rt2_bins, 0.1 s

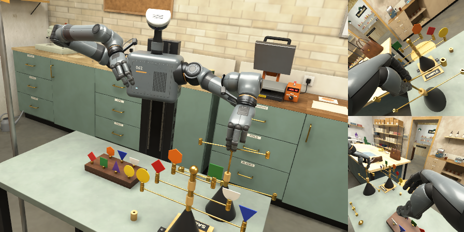R 480 15 376, 9 51 -85, 97 16 19, 46, tips 17 16 123, 26 78 124, 6 78 124, -13 40 67. L 663 437 264, 4 0 -100, -99 13 -4, 6, tips 16 -35 124, 24 -55 125, 6 -60 124, -13 -42 57. Camera 1489 381 645, -92 -16 -35, -21 97 10

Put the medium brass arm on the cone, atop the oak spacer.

0 128 128 128 128 128 128 131 128 128 128 128 128 128 128 128 128 128 128 128 128 128 127 128 128 128 255 128 128 128 128 128 128 128 128 128 128 128 128
